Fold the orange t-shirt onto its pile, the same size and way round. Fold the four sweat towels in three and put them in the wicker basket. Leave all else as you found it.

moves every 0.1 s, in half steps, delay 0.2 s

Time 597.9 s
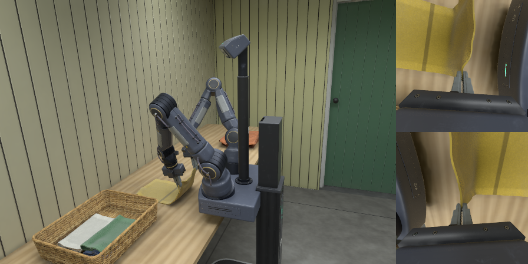C516 R485678645513599495408514538003e518560680 L464680597523596519591486462003e458560541

R525516490498500494500 L525516490498500494500
R521512490 L521512490
R517512491500500496500 L518510493500500496500
R514508495 L514508493
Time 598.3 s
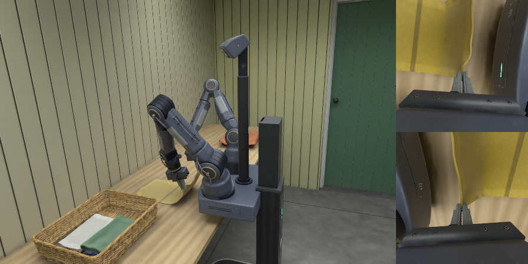C516 R491682643517598493409519537003e515561680 L469684595527595517591481462003e455562543

R510506497498500498500 L510506495500500498500
R508502497
L504500500
hold
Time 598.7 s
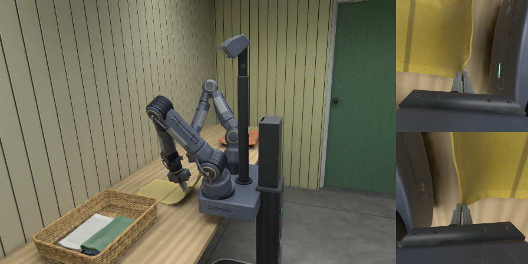C516 R493684642519598492409520537003e513562680 L471685594528594517590480462003e454563544

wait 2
R496494500 L496494500
R490488503502500502500 L490488503500500502500
R484480507502500504500 L484480507500500504500
R479474508502500506500 L481474509502500506500
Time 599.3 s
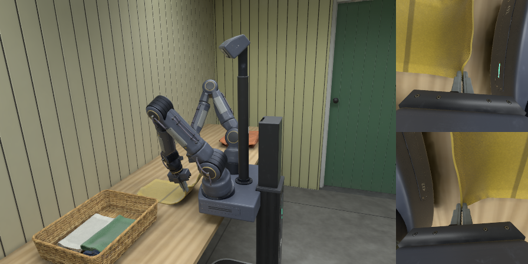C516 R493683642519598492409520537003e513562680 L471685594528595517590480462003e454563544

R473468510502500506500 L475468512502500506500
R469464512502500506500 L469464512503500508500
R463458515503500508500 L463460517503500508500
R457454517505500510500 L459454519505500510500
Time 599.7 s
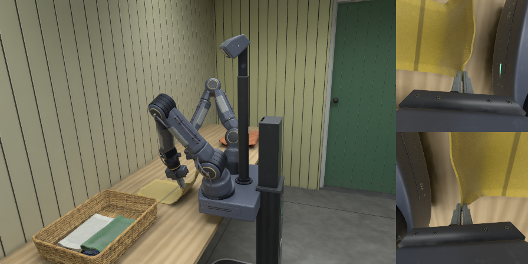C516 R489678644515599494409516538003e517560680 L467680596525595518591483462003e457560541

R455450517505500510500 L457448519505500510500
R451446518505500510500 L453446518505500512500
R451444518505500510500 L453446519505500512500
R451444518505500512500 L453446519505500512500
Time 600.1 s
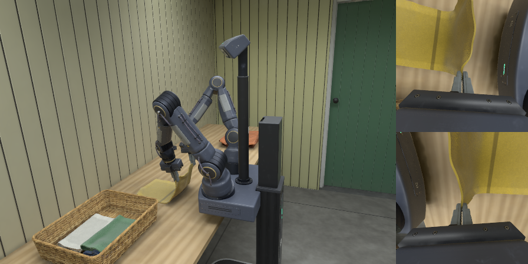C516 R480669647509600497408510538003e523557678 L458671600519596520592490462003e462557537

R453444519505500512500 L455446519503500512500
R453444519505500512500 L455444519505500512500
R453442519505500512500 L455442519505500512500
R455442517505500512500 L455440517505500512500
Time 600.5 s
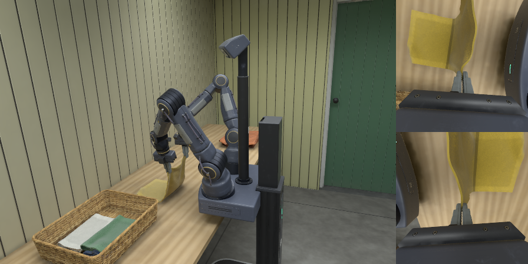C516 R470658651502600500408502538003e528555677 L448660604511597523592499462003e467555534

R455440517505500512500 L457440519505500512500
R457438517505500514500 L457440519505500512500
R457438517505500514500 L459440517505500512500
R457438517505500514500 L459436517505500514500
